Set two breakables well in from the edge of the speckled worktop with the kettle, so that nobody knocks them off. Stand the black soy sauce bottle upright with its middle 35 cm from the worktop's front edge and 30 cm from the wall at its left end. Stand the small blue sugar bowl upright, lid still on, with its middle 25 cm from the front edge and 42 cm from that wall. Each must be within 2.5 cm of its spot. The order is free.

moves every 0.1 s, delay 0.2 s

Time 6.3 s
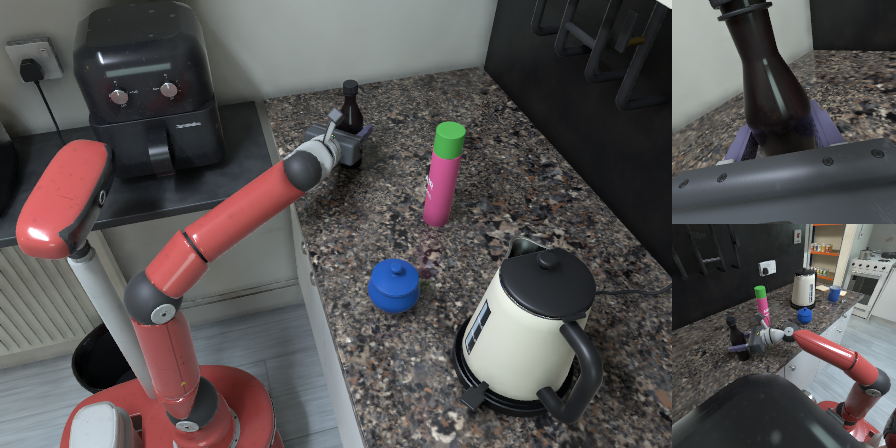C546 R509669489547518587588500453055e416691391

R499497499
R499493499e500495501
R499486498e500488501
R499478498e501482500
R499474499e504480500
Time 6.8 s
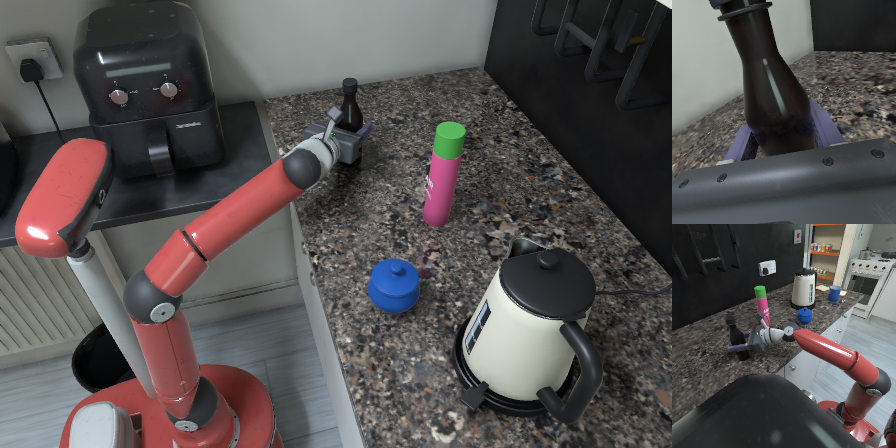C546 R509666489547517587588500453055e416688391

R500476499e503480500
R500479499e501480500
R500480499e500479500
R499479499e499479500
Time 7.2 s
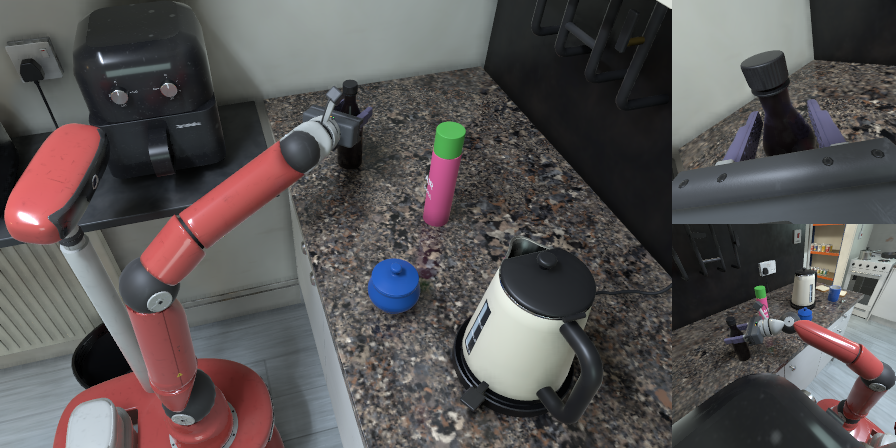C546 R509656489547517587588500453056e417680391

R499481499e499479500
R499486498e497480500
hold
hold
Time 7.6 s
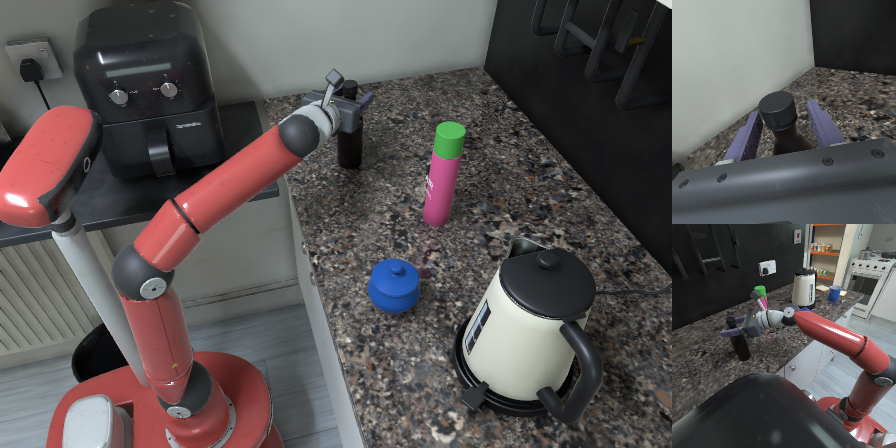C546 R509648489546518587588500453055e416670391

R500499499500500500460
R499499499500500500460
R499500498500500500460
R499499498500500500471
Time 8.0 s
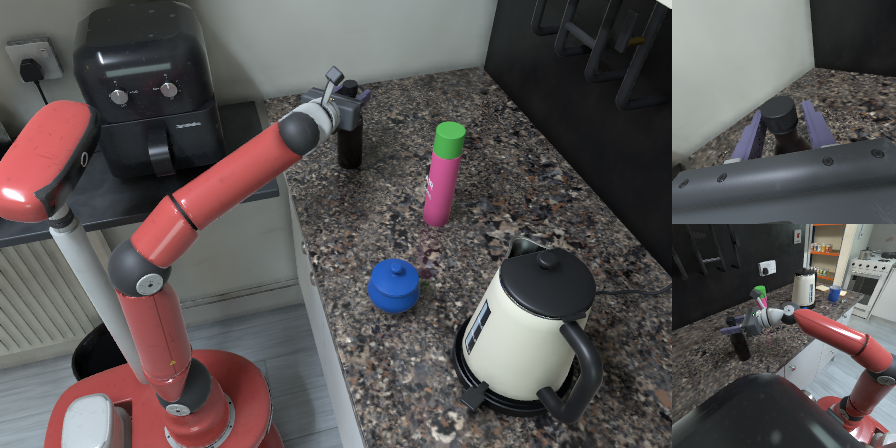C546 R509648489547518587588500453029e416670391

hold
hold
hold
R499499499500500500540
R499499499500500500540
